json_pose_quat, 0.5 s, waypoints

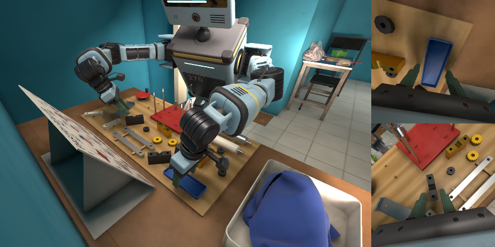R 552 -160 87, -36 34 -87, 69 72 0, 34. L 691 222 38, -5 -20 -98, 98 -19 -1, 64. Base. Camera 1002 401 470, -72 -42 -55, -51 86 2
{"right": {"position": [0.552, -0.160, 0.087], "rotation": [0.239, -0.359, -0.897, -0.095], "gripper": 0.034}, "left": {"position": [0.691, 0.222, 0.038], "rotation": [0.062, 0.766, 0.635, -0.082], "gripper": 0.064}, "base": [0.000, 0.000, 0.000]}

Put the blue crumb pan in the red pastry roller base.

{"left": {"position": [0.692, 0.223, 0.025], "rotation": [0.064, 0.765, 0.636, -0.082]}}
